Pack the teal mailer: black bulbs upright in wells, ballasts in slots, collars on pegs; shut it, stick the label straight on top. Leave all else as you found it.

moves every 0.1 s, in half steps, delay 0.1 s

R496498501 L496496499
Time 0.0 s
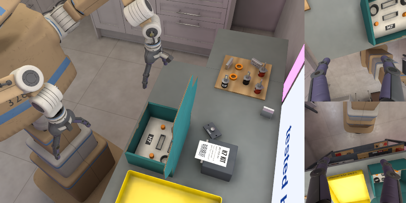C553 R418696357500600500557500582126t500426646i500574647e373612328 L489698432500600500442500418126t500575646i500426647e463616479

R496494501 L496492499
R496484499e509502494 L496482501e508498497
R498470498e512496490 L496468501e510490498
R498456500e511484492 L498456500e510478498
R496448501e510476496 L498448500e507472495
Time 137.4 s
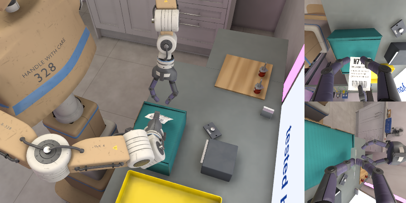C553 R489696375503557582522419555000t500494644i500506645e432635313 L495703402489594467595500468024t500520646i500480646e498616475

R487496504502494502500
R490496502500496500500
Rt500508496
R494498501
hold
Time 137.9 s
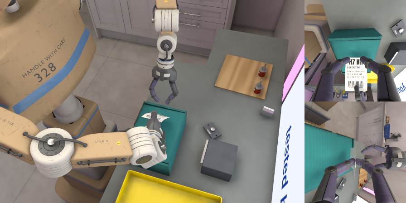C553 R487695375498556583519419556000t500494644i500506645e433634316 L495703402489594467595500468024t500520646i500480646e498616475

hold
hold
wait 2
R492498503
hold
R494496501
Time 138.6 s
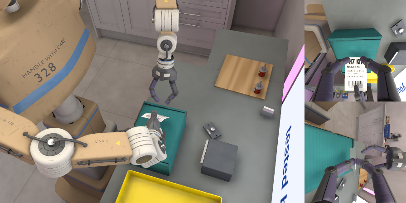C553 R486696376498556583519419556000t500494644i500506645e433634316 L495703402489594467595500468024t500520646i500480646e498616475

hold
hold
R496514499502496500500 L494506491
R497532496502494500500 L491514481
R497532494500494498500 L488518478
R495524493 L488516478502500498500
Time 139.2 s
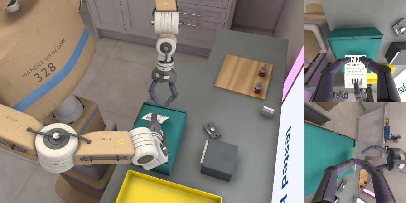C553 R487699375496556583518419555000t500494644i500506645e435635320 L494705400489594467595500468024t500520646i500480646e498618473

R490522489 L488516478
R487522484 L488516478
R487520482 L488516480
R489520484 L491516483
R489522484 L491518485
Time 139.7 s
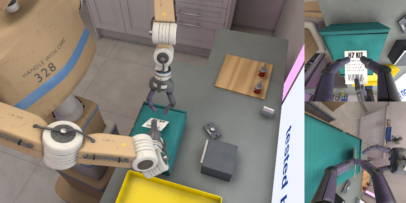C553 R486706372495556583517419556000t500494644i500506645e435639323 L492710394489594468595500468024t500520646i500480646e498621466

R490522488 L492518487
R490522489 L494518489
R490522489500500500500 L494516491
R491514495 L495514493
L495512495
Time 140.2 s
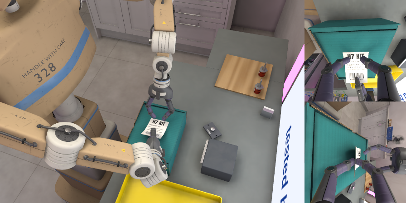C553 R485713368495556583517419556000t500494644i500506645e434643325 L491715390489594468595500468024t500520646i500480646e497625462

L497512496
L498512498
L496506499
L493502497
L493502493
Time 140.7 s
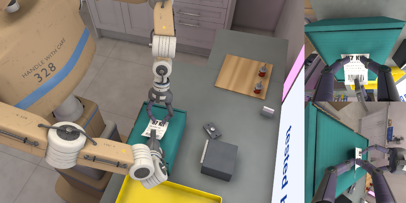C553 R485714368495556583517419556000t500494644i500506645e434644326 L491718389490594467595499468023t500520646i500480646e497627461

L492504487t500501500
L491504485
L492504487t500503501
L492506491
L493508497t500504502
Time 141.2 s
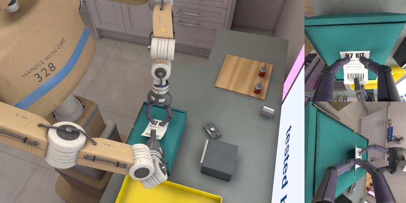C553 R485714368495556583517419556000t500494644i500506645e434644326 L490719386490594468595499468022t500518645i500480646e496628458

L494508499t500505502
Lt500505503
R494496499 Lt500506503i500500501
hold
Lt500507503
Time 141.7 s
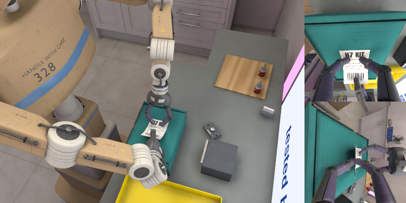C553 R484714368495556583517419556000t500494644i500506645e434644326 L490719386490594467595498468021t500518645i500480646e496628458

Lt500508503
Rt500509496i500491497
R496496499 Lt500508503
Lt500509503
Ri500489495 Li500499500
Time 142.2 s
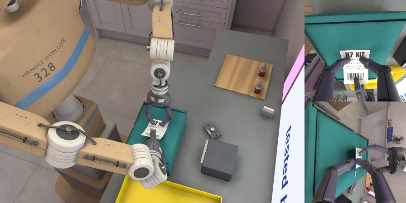C553 R484714368495556583517419556000t500494644i500507646e434644326 L490719386490594467595498468021t500518645i500481647e496628458

Lt500510503
hold
Rt500505498i500494498
Rt500501500i500500501 Lt500511504i500499500
Rt500498500i500502500
Rt500496500i500504500
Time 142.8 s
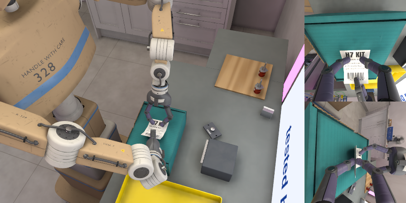C553 R484714368495556583517419556000t500494645i500507647e434644326 L490719386490594467595498468022t500519645i500480647e496628458

Rt500493500i500507499 Lt500511504
Rt500491501i500506500 Lt500512504
Rt500491501 Li500501500
Rt500493502i500502501
Rt500495501 Lt500513503
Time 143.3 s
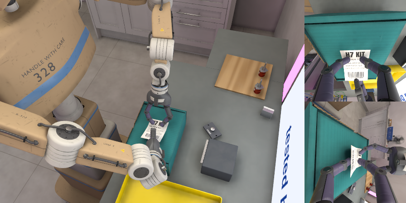C553 R484714368495556583517419556014t500483645i500514646e434644326 L490718386491594467595498468023t500519646i500480647e496628458

Rt500497501
hold
Rt500500501 Lt500513503
Rt500501501
R496496499t500502500
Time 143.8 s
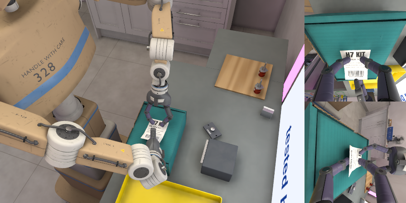C553 R484714368495556583517419556018t500480647i500515647e434644326 L489719386490594467595498468023t500520646i500480647e496628458

R493496497t500502500
R493496495t500502500
R493496495t500502500
R493496493
Rt500501499 Lt500512503
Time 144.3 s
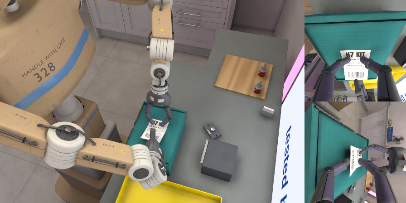C553 R484714367495556583516419556015t500483647i500515647e434644325 L489719386490594467595499468023t500520645i500480647e496628458

R495496493t500501499
R495496493
R493496493t500501499 Lt500510503
R493496493
R492496489 Lt500509503
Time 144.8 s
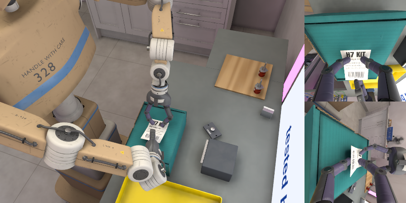C553 R484714367495556583516419556015t500483646i500515647e433644325 L489719386490594467595498468024t500521646i500480647e496628458

R491496485t500501499
R491496481 Lt500508503
R488496476
R485494472 Lt500506503
R485494472
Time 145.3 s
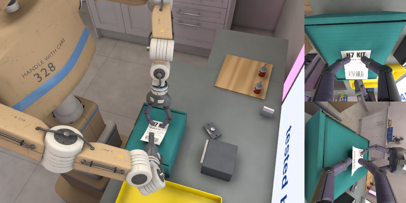C553 R483714363495556583517419556014t500484646i500515647e433644323 L489718385490594467594498467026t500523646i500480647e496628457

R489496484 Lt500505502
R495498493
R496496501t500500501 Lt500504501
hold
Lt500504501
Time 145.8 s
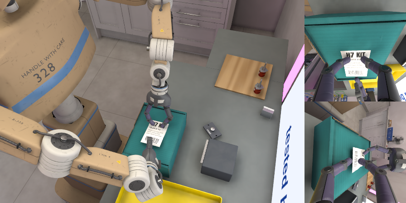C553 R481714359495556583517419556014t500484646i500515647e432643320 L489718385491594467595498467025t500522647i500480647e496628457

Rt500498500i500502500 Lt500503501
R492490491t500486500i500514500 L497502509
R486480474t500482500i500518500 L497492509
R482470463 L495484493t500502501
R479466461 L487480472t500499500
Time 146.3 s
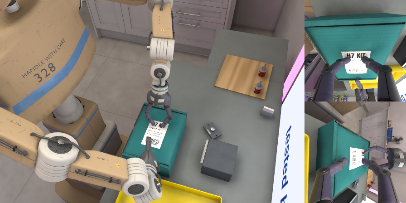C553 R480712355495556583517419556041t500470647i500528647e431641317 L490718386490594468595499468027t500524647i500480647e496628458

R477460459 L485486460t500497499
R479456457 L485498458t500497499
R481452457 L487508472
R479450457 L494514489
R479448459 L498514500
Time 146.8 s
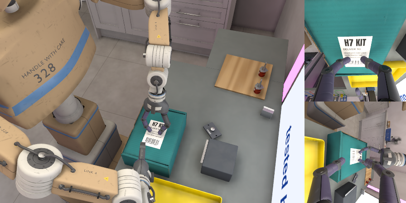C553 R476701343495556583517419556050t500466646i500533647e427633305 L487717376489594468595500468024t500521646i500480647e494628449

R479450461 L499510504
R483462472 L497508505500502500500
hold
L497500505
L497490505
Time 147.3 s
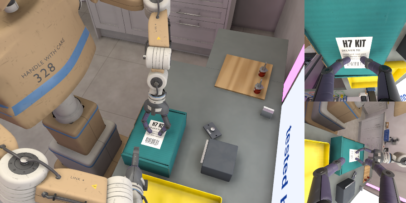C553 R473693335495556583517419556050t500466646i500533647e424625299 L487719376490594468594499467024t500520646i500480647e494629449

L492484491
L486480474
L480488463
L481498459
L485508472
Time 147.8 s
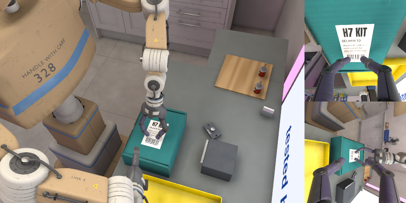C553 R473693335495556583517419556050t500466646i500533647e424626299 L484716370489594468594500467024t500521646i500480647e492627444

L494514491
L498514500
L499508504
L497508505
hold
